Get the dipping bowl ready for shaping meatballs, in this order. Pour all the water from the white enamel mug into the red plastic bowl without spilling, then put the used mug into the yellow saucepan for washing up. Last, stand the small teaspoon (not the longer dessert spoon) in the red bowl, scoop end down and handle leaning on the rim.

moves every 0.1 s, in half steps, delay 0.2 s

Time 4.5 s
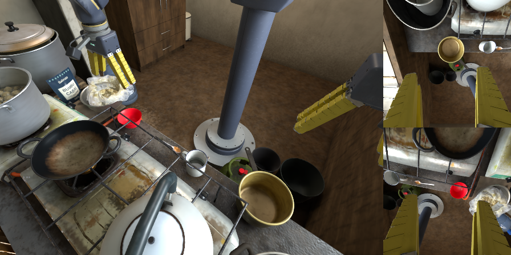C549 R439589380500600500415500552110e433532467 L572566301500600500415500552110e648524338

hold
R514510496497496501500
R532528490490490502500
R557548482485484503500
R573566477479480505500
R586574473475476505500
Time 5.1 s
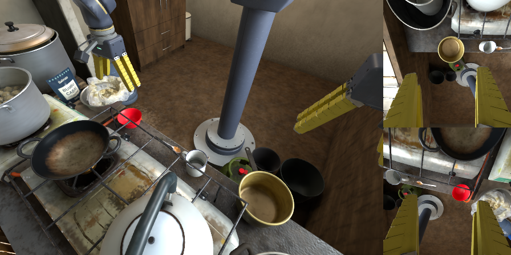C549 R443593379499600495412501548110e434535467 L572566300500600500415500552110e648524338

R591576473475474505500
R591578473473474504500
R591578473472474506500
R591578473472474506500
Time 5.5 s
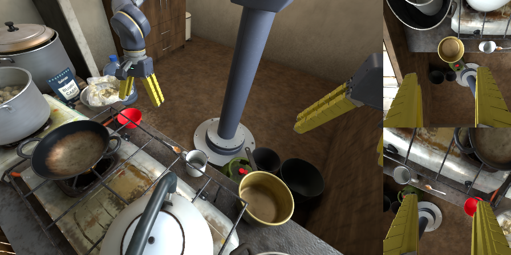C549 R462608373498598478405505531110e439550469 L572566301500600500415500552110e648524338

R592578472472474506500
R592580472472474506500
R591578473472474506500
R591576473473474504500
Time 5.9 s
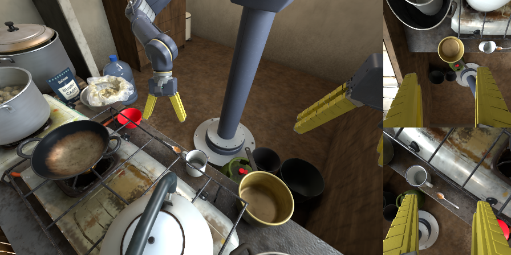C549 R482625367501591459401505511110e448567471 L572566300500600500415500552110e648524338

R590576475475474505500
R575566478477480506500
R558548485482484504500
R534528491488490501500
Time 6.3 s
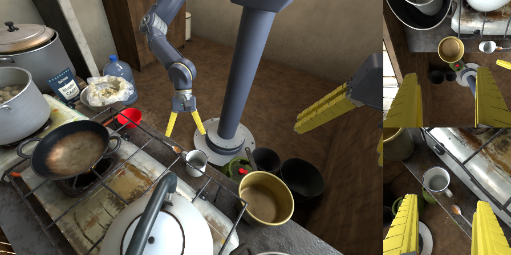C549 R502642362507583444400502491110e460581473 L572566301500600500415500552110e648524338

R513514498496496500500
hold
hold
R502510479
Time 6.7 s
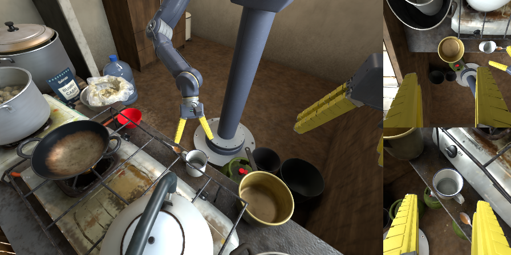C549 R508647360510579439401500485110e466586473 L572566301500600500415500552110e648524338

R505522455
R509532439
R510536438
R509532444
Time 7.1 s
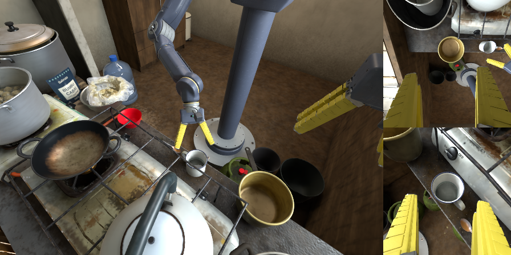C549 R508650354510579439401500485110e469586469 L572566300500600500415500552110e648524338

R508524455
R505516464
R503514472
R501508485
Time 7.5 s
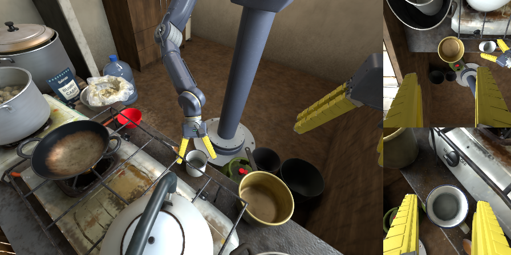C549 R511657343510579440401500484110e478585458 L572566301500600500415500552110e648524338

hold
R498500499
hold
R500500500500500500460
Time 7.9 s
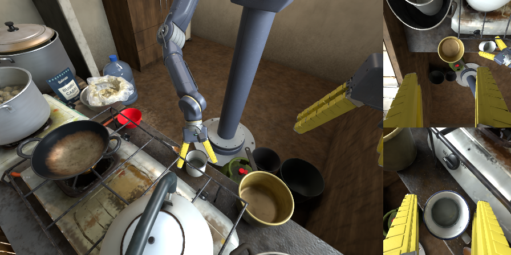C549 R511658340510579439401500485110e481584454 L572566301500600500415500552110e648524338

R500500500500500500460
R500500500500500500460
R500500500500500500460
R500500500500500500460
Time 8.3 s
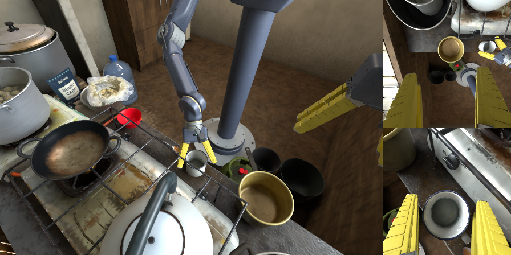C549 R511658340510579439401500485104e482584454 L572566301500600500415500552110e648524338

R500500500500500500460
R502500501500500500490
R502500501500500500490
R501496503500500500490
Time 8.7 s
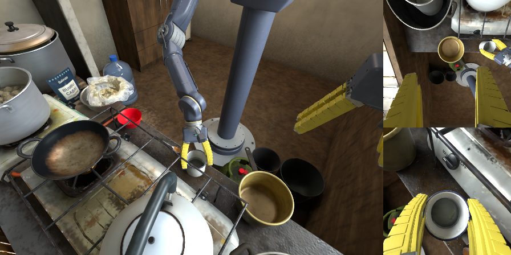C549 R511658340510579439401500485079e482584454 L572566301500600500415500552110e648524338

R499480511
R500462522
R500456543e456502540
R503456558e453504550
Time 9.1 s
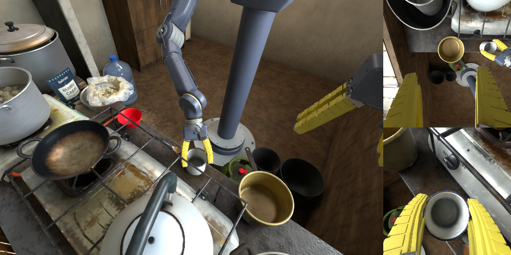C549 R511655341509579439401500485079e480584455 L572566300500600500415500552110e648524338

R502464556
R502472544
R501484523
R503494508
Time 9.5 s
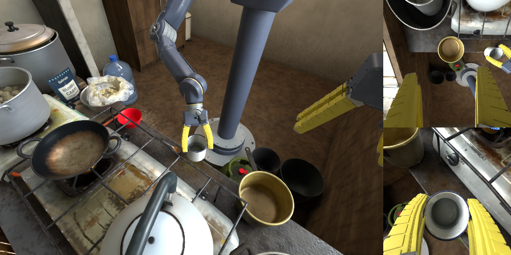C549 R511647352509579439401500485079e471585465 L572566301500600500415500552110e648524338

hold
hold
R483496516500498500500
R464492533500494500500
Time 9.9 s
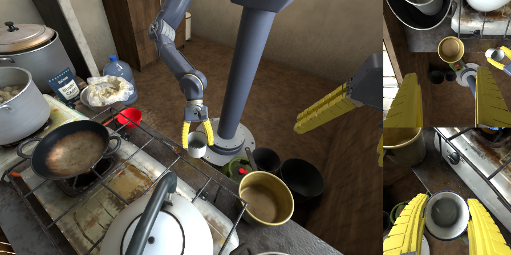C549 R511646354510579439401500485079e470585468 L572566300500600500415500552110e648524338

R444490550500490500500
R434488560500488500500
R427488566500486500500
R426486567500486500500
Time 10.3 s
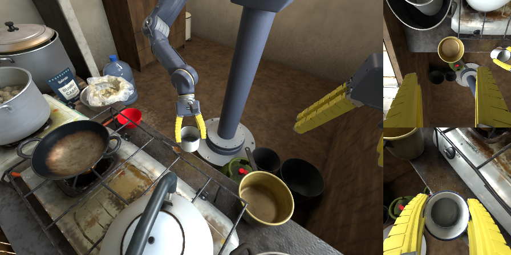C549 R503644362512579440402500480079e462583474 L572566300500600500415500552110e648524338

R426486567500486500500e429448562
R425486569501486498500
R423486568501486498500
R423486568502486501500
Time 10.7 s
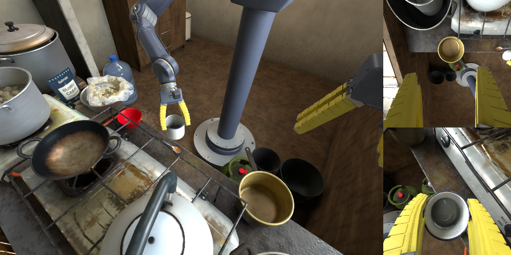C549 R489642375517579441404499471079e447575488 L572566300500600500415500552110e648524338

R423486565505486503500
R422488563507486504500
R422490558512486504500
R419492555516488508500
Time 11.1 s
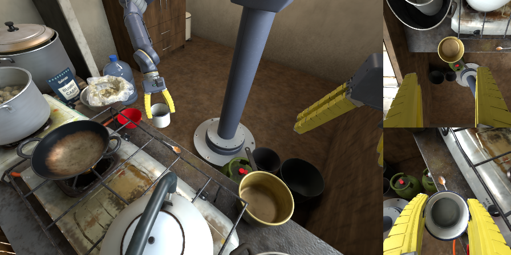C549 R470639391523580445408499461079e435563501 L572566301500600500415500552110e648524338

R418494549521488511500
R418496549525488513500
R415496546527488514500
R414496543529488518500
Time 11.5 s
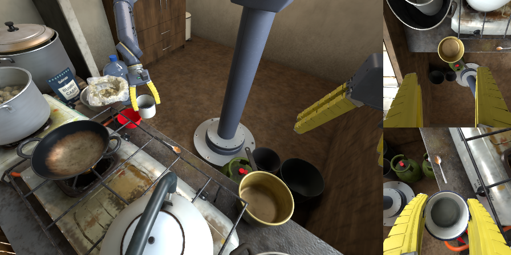C549 R453637403522588457412499452079e428552506 L572566301500600500415500552110e648524338

R415496541531490519500
R423500539531490519500
R441504530529490518500
R460506520527492517500
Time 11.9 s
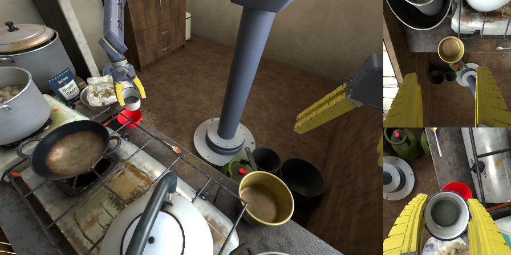C549 R437637411515596475416499446079e425544504 L572566300500600500415500552110e648524338

R477506513521494516500
R490504506514496512500
R496502503508498506500
hold
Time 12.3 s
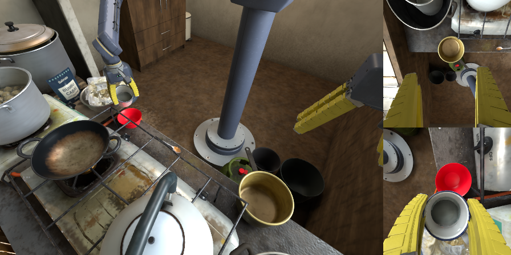C549 R427638417504600495420500440079e425541498 L572566301500600500415500552110e648524338

hold
hold
hold
hold
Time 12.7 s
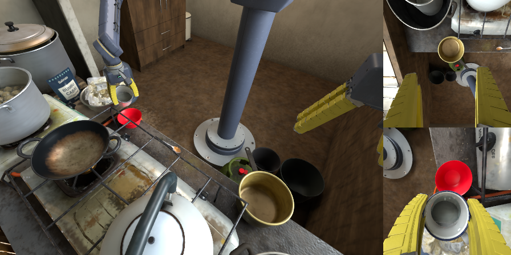C549 R427639417502600497420500440079e426541496 L572566300500600500415500552110e648524338

hold
hold
hold
hold
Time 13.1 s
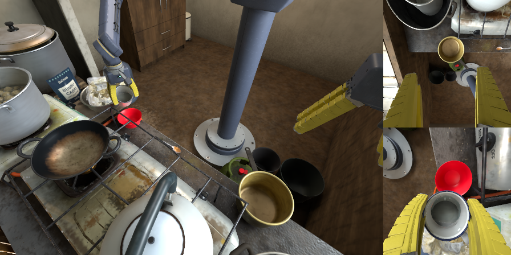C549 R427639417502600497420500440079e426541496 L572566300500600500415500552110e648524338

hold
hold
hold
hold
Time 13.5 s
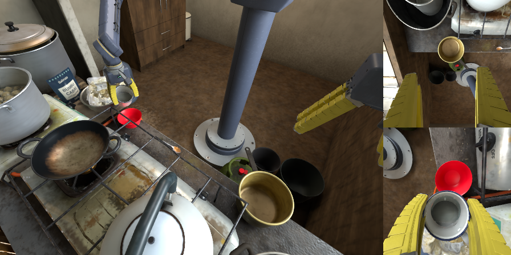C549 R427639417502600497420500440079e426541496 L572566300500600500415500552110e648524338

hold
hold
R497502501506498506500
R495506504513496509500
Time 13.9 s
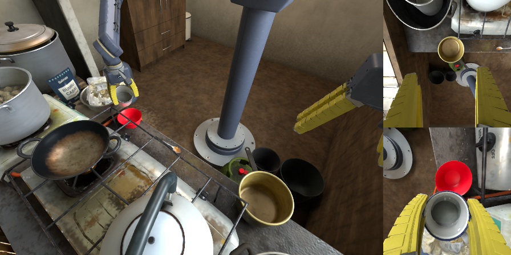C549 R427639417502600497420500440079e426541496 L572566300500600500415500552110e648524338

R494508506518494514500
R492508507521494516500
R494506503521494516500
R496504498518494517500
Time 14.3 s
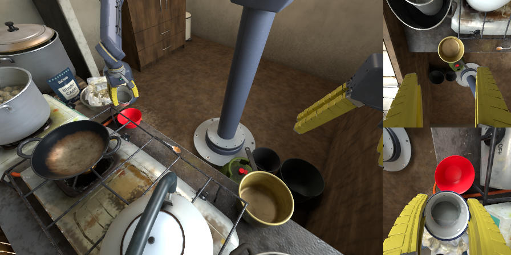C549 R426640417496600505422500438079e427541491 L572566300500600500415500552110e648524338

R498504499518494517500
R499504497517494516500e516496452
R499504497517494516500
R499502497517494516500
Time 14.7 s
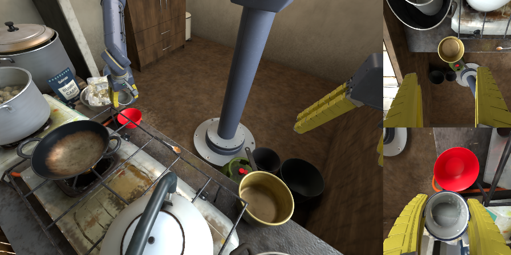C549 R425642418482596520425500434079e430541482 L572566300500600500415500552110e648524338

R502502496518496514500
R503502495516496513500
R503500495513494514500
R500500496513494514500
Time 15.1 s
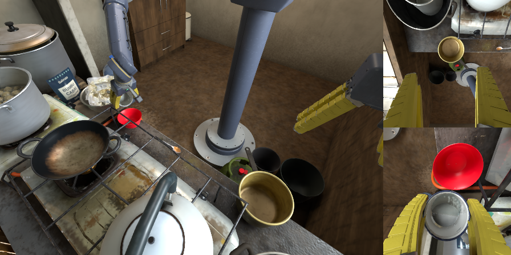C549 R425643417471591530428500431079e433541472 L572566300500600500415500552110e648524338

R502500496513496514500
R502500496513496514500
R503500495513494514500
R506500494515494515500
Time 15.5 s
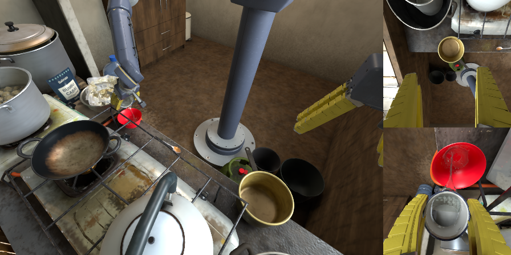C549 R425643416461584537430500428079e438542465 L572566300500600500415500552110e648524338

R505500496515496515500
R506498494514496516500
R504498493514494516500
R505496491516494517500
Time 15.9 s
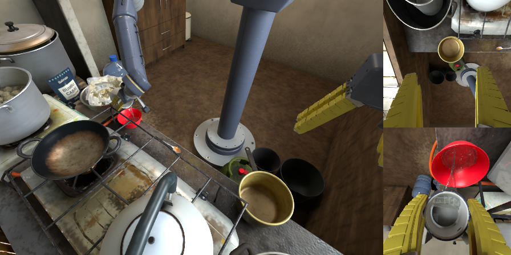C549 R426643415451575544433500426079e444545457 L572566301500600500415500552110e648524338

R506496494516494517500
R508498493516494517500
R508498493517494520500
R506498492517492523500
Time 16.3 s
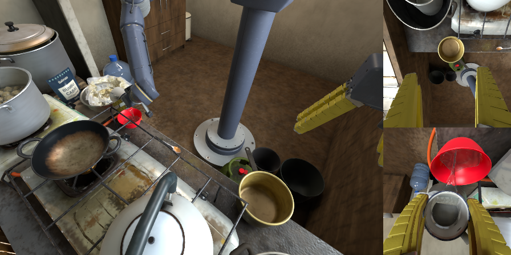C549 R427642414440563549436500423079e451548450 L572566300500600500415500552110e648524338

R507496490517492523500
R509496491516492522500e545538483
R507496495513494518500
R504498497509496514500
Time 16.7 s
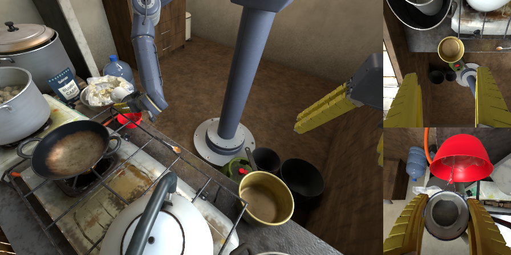C549 R429642412429546553441500420079e461553443 L572566301500600500415500552110e648524338

R504498497505498507500
hold
hold
hold
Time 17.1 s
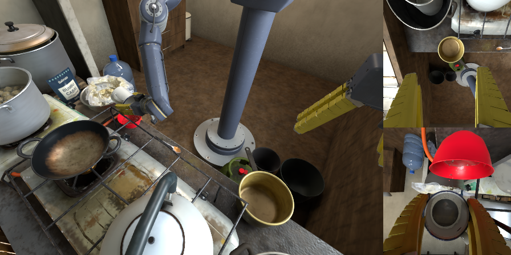C549 R429641411424537553443500418079e468559441 L572566300500600500415500552110e648524338

hold
hold
hold
hold
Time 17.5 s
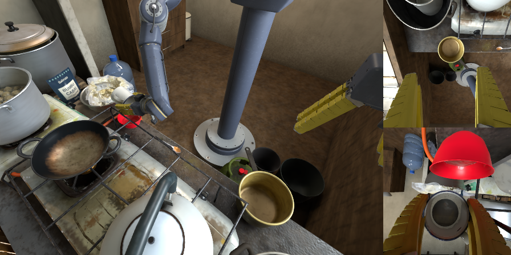C549 R430641411424537553443500418079e468559441 L572566301500600500415500552110e648524338

hold
hold
R515496492494502494500
R533492484485504490500
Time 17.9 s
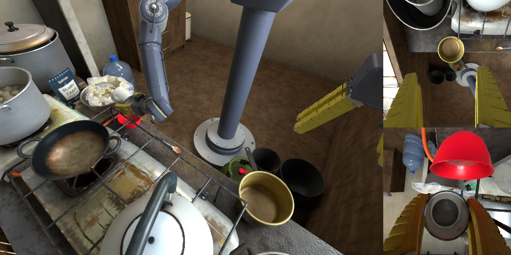C549 R430641411424537553443500418079e468559441 L572566301500600500415500552110e648524338

R552486475479504484500
R564486473474506480500
R569484468474510477500
R571488465472510476500
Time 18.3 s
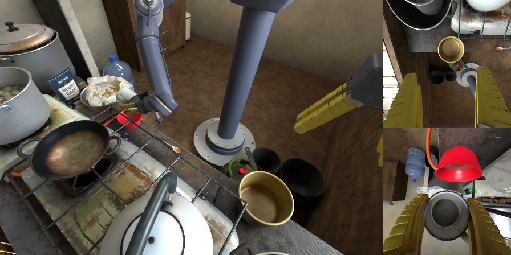C549 R438639407429550549441496420079e464554441 L572566300500600500415500552110e648524338

R570490462472508476500
R568492461472508476500
R565494458470510475500
R565498458470510475500
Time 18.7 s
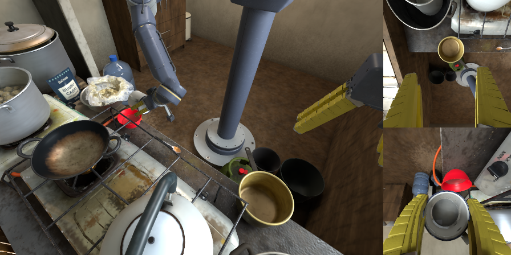C549 R453637400443571540435490425079e459547441 L572566301500600500415500552110e648524338

R564502457470508475500
R563504454470506475500
R562506451470508475500
R560508450469508477500
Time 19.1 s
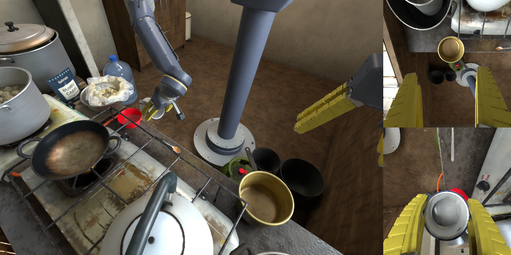C549 R468637391460588526428487432079e456545443 L572566300500600500415500552110e648524338

R560510450469508477500
R559512448470508475500
R558512445470508475500
R558514447469508477500
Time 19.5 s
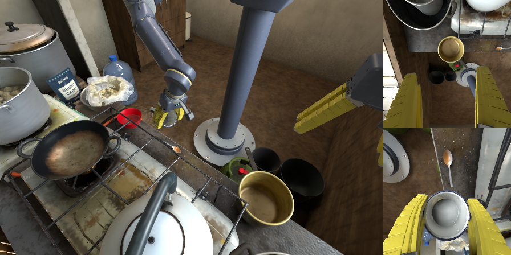C549 R481638380477597508422486440079e455549445 L572566301500600500415500552110e648524338

R558514447467506476500
R558514447467506476500
R558514447469508477500
R558512445469508477500
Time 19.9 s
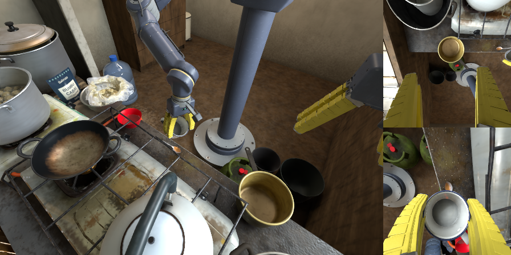C549 R494641368495599487416489447079e457556448 L572566301500600500415500552110e648524338

R558512445467508476500
R558514447467508476500
R557514448469508477500
R556514446469508477500
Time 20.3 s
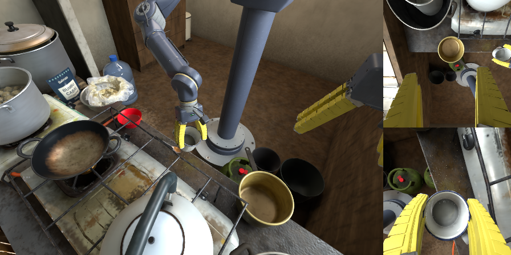C549 R507644356511593465411493454079e462565451 L572566301500600500415500552110e648524338

R551524438473508479500
R540536433479506484500
R524540438486504493500
R511540449
